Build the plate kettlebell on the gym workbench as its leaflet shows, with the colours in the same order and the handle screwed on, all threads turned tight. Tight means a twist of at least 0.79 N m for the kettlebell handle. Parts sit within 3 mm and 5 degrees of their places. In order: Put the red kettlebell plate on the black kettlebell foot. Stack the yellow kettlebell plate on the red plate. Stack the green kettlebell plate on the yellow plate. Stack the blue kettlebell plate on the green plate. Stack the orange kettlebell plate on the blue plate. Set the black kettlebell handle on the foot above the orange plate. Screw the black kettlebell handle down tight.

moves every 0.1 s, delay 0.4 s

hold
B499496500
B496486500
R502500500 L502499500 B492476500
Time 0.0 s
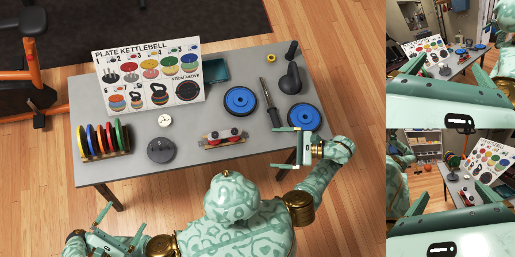C566 R564800363406529515508476597110e636852372 L450788306548507588580537453110e399843289

B491471499
B493475499
B496486500
hold
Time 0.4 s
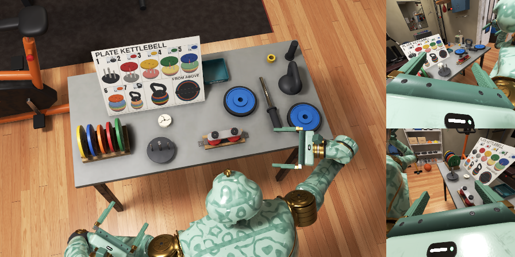C566 R567800364406530515508476597110e639852373 L453788306548507588580537453110e401843289

hold
hold
hold
L499490497
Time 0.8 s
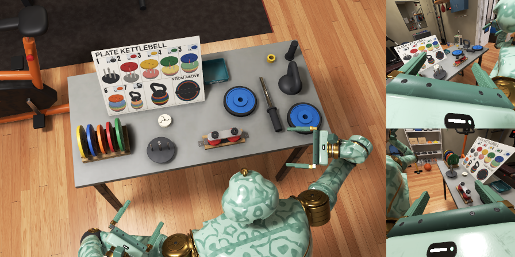C566 R577801364405529515508476597110e649852373 L463788307548507588580537453110e411843289

L497480493
L495467489
L495458487
L494454486
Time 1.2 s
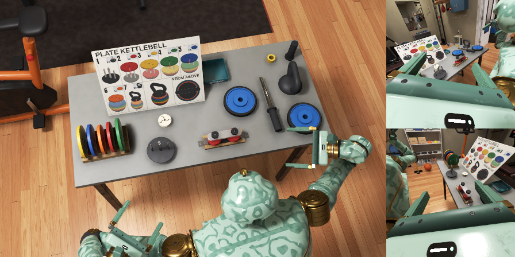C566 R577801364406529515508476597110e649852373 L462788306548507588580537453110e411843289

L494456486
L495464488
L496475492
L498487496
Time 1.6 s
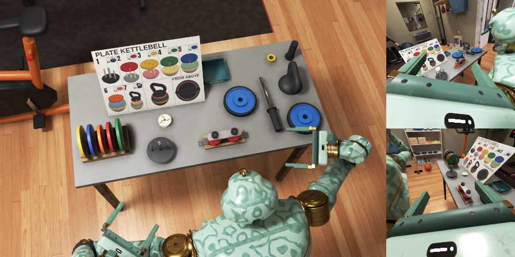C566 R577800364406529515508476597110e649852373 L460775303548508588580537453110e409833279

hold
L500498499
hold
hold
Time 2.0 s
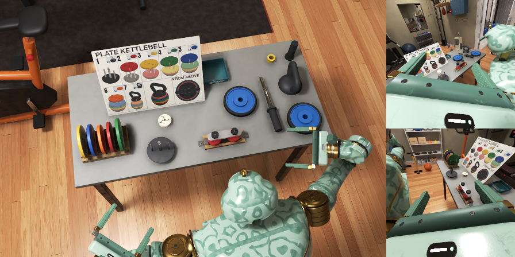C566 R577800364406529515508476597110e649852373 L458761298547508588580537453110e410823264

L499500503500499499500
L497499511497497497500
L492498523494494494500
L487499534491490492500
L482503546489487490500
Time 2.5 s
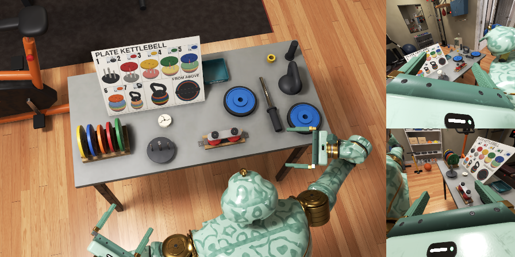C566 R577800364406529515508476597110e649852373 L458759298547508588580537453110e410822263

L478509556487484489500
L474517563485482489500
L470526567484480490500
L467537568483479491500e507478486
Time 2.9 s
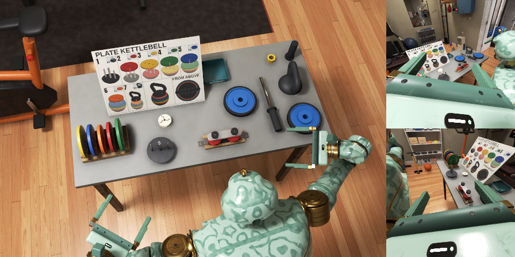C566 R577800364406529515508476597110e649852373 L454759307541511591587527458110e410821261

L467548566483480493500e507474493
L468558561483481496500e507471498
L470565554484483498500
L474569545485485499500
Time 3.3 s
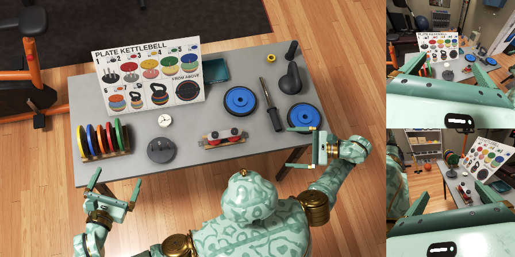C566 R577800364406529515508476597110e649852373 L444767333520527594597506477110e413816253

L479570536485488499500e506471511
L484566526487491500500e506473513
L487560517489494501500e505479514
L491551511491496501500e503485514
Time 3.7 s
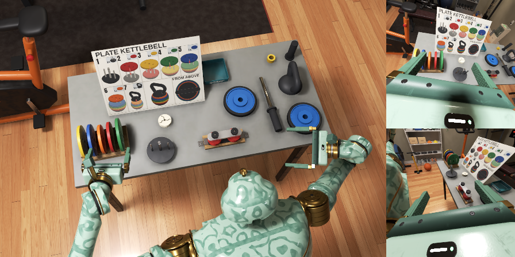C566 R577800364406529515508476597110e649852373 L431787355501547588600496501110e416804252

L494540506493497501500e503488513
L497527503495498501500e502491509
L499513500
hold
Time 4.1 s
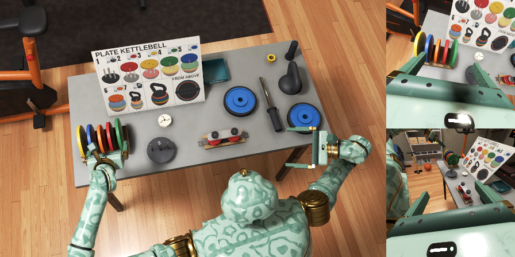C566 R577800364406529515508476597110e649852372 L422818369488565575598498518110e418793257

hold
hold
hold
hold
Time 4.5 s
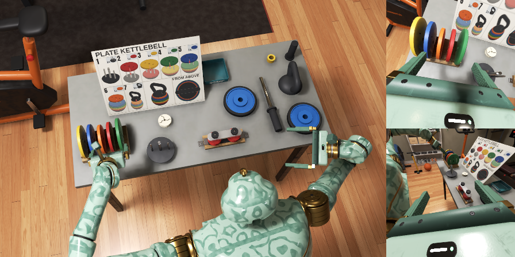C566 R577800364406529515508476597110e649852373 L421830371485570569598500521110e419789261

hold
L500499499
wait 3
L500502502499500500460
L499504505499500500460
L499506507500500500460
L499507507500500500460
L498508508500500499465
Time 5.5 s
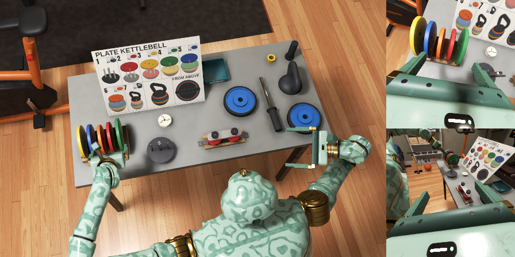C566 R577800364406529515508476597110e649852373 L421830371485570569598500521110e419790261

L498509510
L497513513
L497516517
L496518520
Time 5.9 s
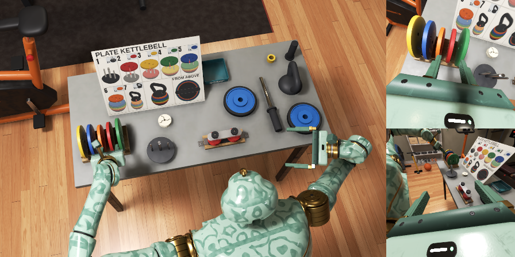C566 R577800364406529515508476597110e649852373 L420833374485571569598500521030e418789264

L496520520
L497519519
L497515516
L499508509
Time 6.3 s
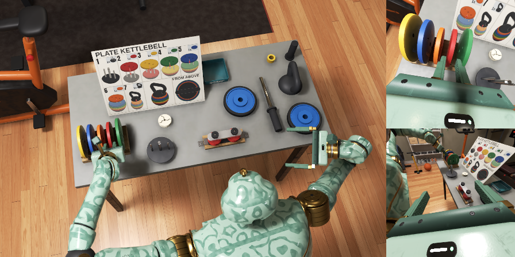C566 R577800364406529515508476597110e649852373 L419839379485571569598500521023e418788270

hold
L500499499
L500499499500500500477
L500500499
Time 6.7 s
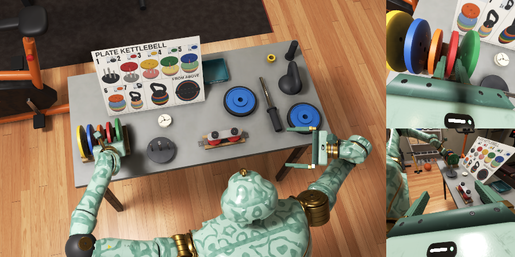C566 R577800364406529515508476597110e649852373 L417847387485572568598500522023e417788280

hold
hold
hold
hold
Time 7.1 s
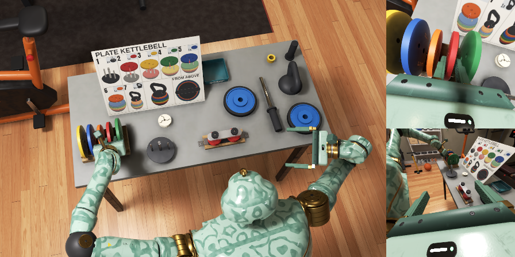C566 R577800364406529515508476597110e649852373 L417847388485571569598500522014e417788281

L502491496
L503481491
L504466486
L504456482
L503450473501501496500
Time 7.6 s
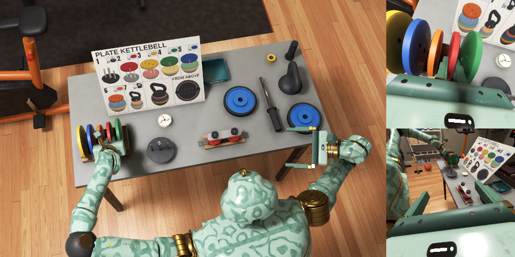C566 R577800364406529515508476597110e649852373 L416847388484571569598500522014e417788281

L502453465499502490500
L499458461501502486500
L496467461502500484500
L497475466503498483500
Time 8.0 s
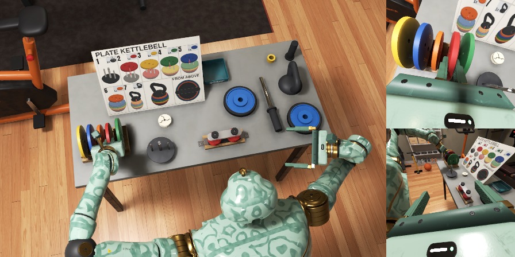C566 R577800364406529515508476597110e649852373 L418838382486573567598500522014e419786274

L500482472504498483500
L505488479504499482500
L510492485504500481500
L516494493504501481500
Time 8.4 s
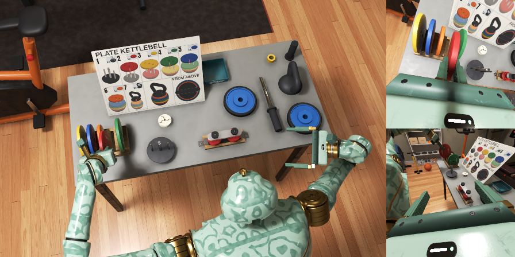C566 R577800364406529515508476597110e649852373 L418823367501576565596481520014e417793260

L520494499505503481500
L522495504505504481500
L523496507505504481500
L524497509504503482500
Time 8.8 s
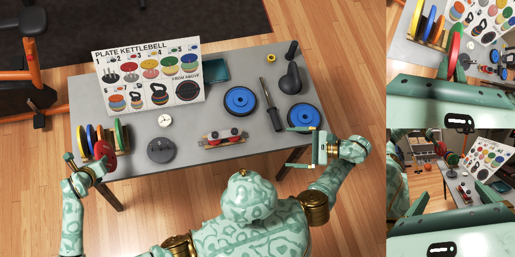C566 R577800364406529515508476597110e649852373 L419820358520571567588456521014e414807254

L525497510504502482500
L524498511504502481500
L523499511504502481500
L523500512504502480500
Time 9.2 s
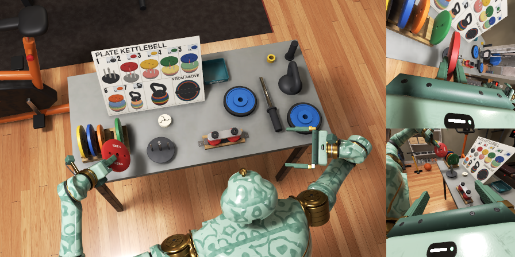C566 R577800364406529515508476597110e649852373 L429820360541560569573433514014e412815255

L523501512504501480500
L523502511504501480500
L521502511503501481500
L520503511503500481500
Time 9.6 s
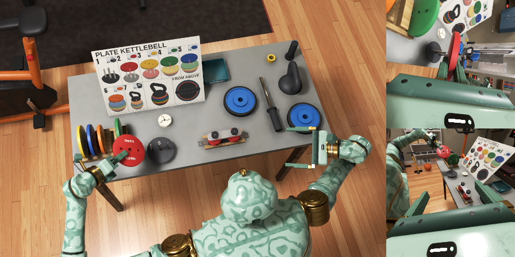C566 R577800364406529515508476597110e649852373 L439821365557544569553416509014e412818257

L521506511504500480500
L521509512504500481500
L521511513503500483500
L518513512503500489500
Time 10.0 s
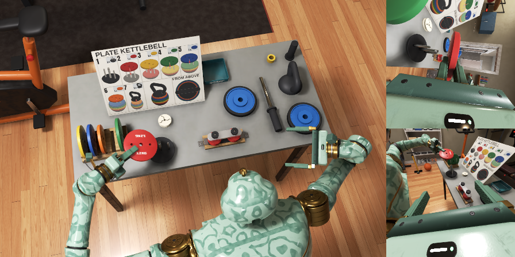C566 R577800364406529515508476597110e649852373 L448823370567524570529404505014e411822260

L514513510502501495500
L508509506
L504505503
L502503501
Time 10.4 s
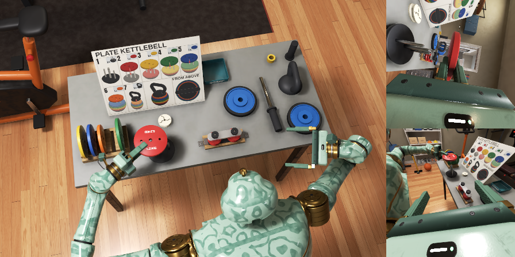C566 R577801364406529515508476597110e649852373 L457828376570503571503400501014e410829264

L502502500
L501499500502500498500
hold
L501496499503500498500
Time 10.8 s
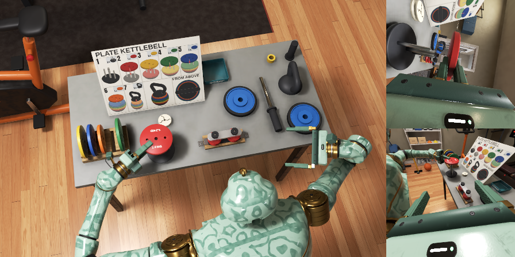C566 R577801364406529515508476597110e649852373 L460834379571501570500400501014e410835268

hold
hold
L504498499501501499500
L507500499501503499500
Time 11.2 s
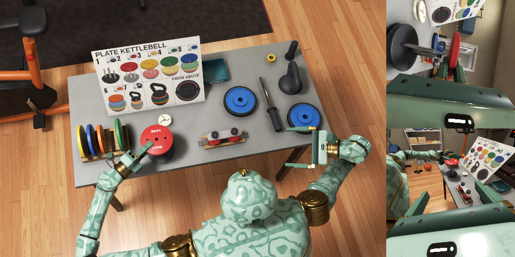C566 R577801364406529515508476597110e649852373 L461836379571500571499400501014e410836268

L506503499
L503505500
L501505499
L501505499501500499500
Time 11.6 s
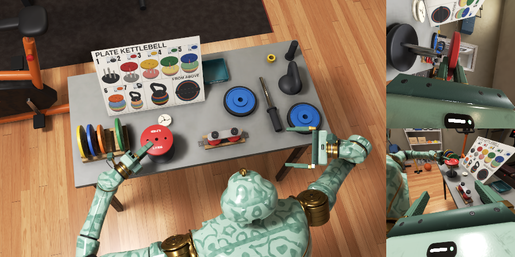C566 R577801364406529515508476597110e649852373 L461836379571499571499400500014e410836268

L501507499
L501510500
L501512499
L501511499
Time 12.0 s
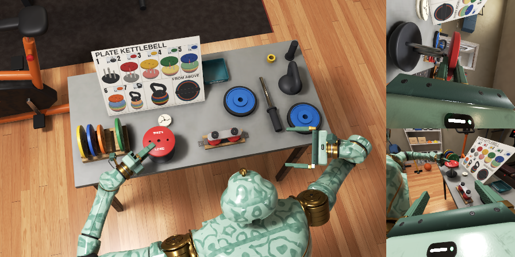C566 R577801364406529515508476597110e649852373 L462839379573499569499400500014e410838269

L501511499
L501509499
L501504499
L501499499
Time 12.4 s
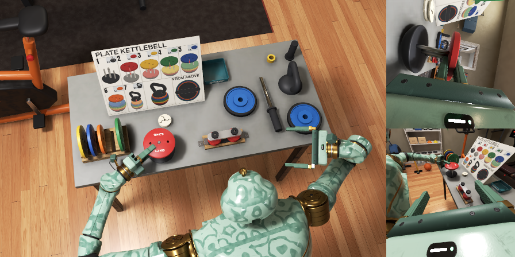C566 R577801364406529515508476597110e649852373 L462845379573500569499400500014e410840269

hold
hold
L501498499500501500510
hold
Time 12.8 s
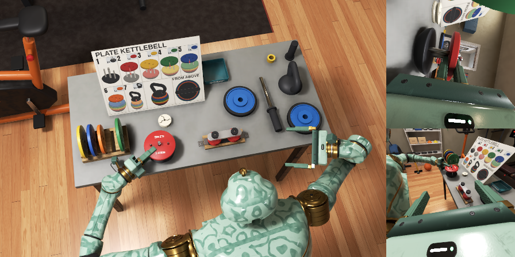C566 R577801364406529515508476597110e649852373 L462850379572500569499400500014e411842269

hold
hold
L502497500499500502500
L502498500494500507500
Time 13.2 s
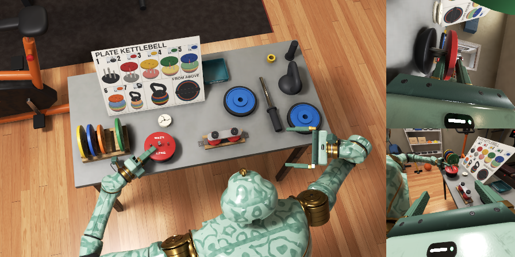C566 R577801364406529515508476597110e649852373 L462850379573501569500400501025e411842269

L502500500491500510503
L501502499489500511500
L500503498489500511500
L499503497489500512500
